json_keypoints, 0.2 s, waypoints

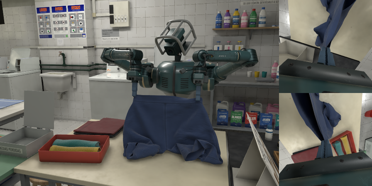R 478 -156 1107, 21 1 -98, 98 -1 21, 2. L 477 179 1103, 21 0 -98, -98 -1 -21, 3. Base. Camera 1692 272 1397, -93 -31 -22, -31 95 -2
{"right": {"points": [452.8, -156.9, 1224.2, 466.9, -155.8, 1104.5, 488.4, -156.0, 1109.0]}, "left": {"points": [451.9, 179.2, 1219.9, 465.3, 178.8, 1100.1, 488.2, 179.1, 1105.0]}, "base": [0.0, 0.0, 0.000]}

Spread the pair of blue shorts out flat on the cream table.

{"right": {"points": [450.8, -157.0, 1255.1, 470.7, -156.2, 1136.3, 490.9, -156.4, 1141.5]}, "left": {"points": [450.3, 179.4, 1251.4, 470.6, 179.4, 1132.7, 490.0, 179.7, 1137.7]}, "base": [0.0, -0.2, 0.000]}
